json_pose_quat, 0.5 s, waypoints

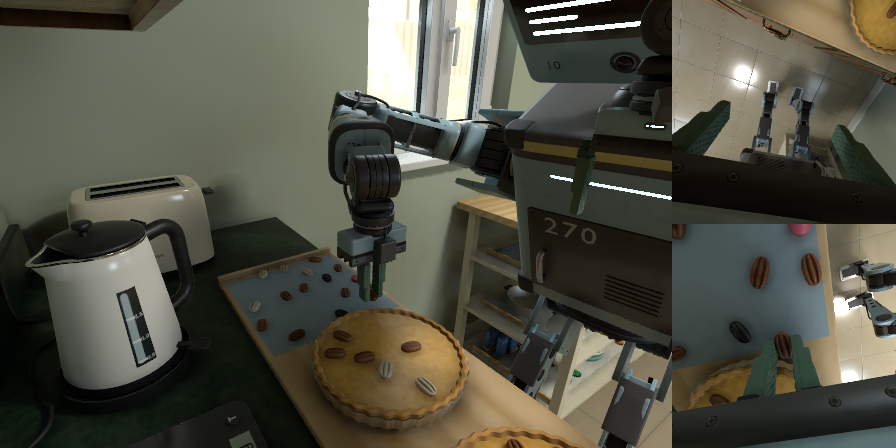R 469 -225 54, -1 -1 -100, -99 14 1, 17. L 339 82 251, 0 0 -100, 0 -100 0, 110. Base. Camera 874 186 413, -58 -73 -37, -78 63 -1
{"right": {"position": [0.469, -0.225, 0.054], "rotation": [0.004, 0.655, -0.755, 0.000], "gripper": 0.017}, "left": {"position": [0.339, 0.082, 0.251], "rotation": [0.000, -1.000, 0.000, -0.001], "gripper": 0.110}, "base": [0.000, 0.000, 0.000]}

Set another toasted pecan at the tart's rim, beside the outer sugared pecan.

{"right": {"position": [0.496, -0.128, 0.086], "rotation": [0.006, 0.747, -0.665, 0.002], "gripper": 0.000}}
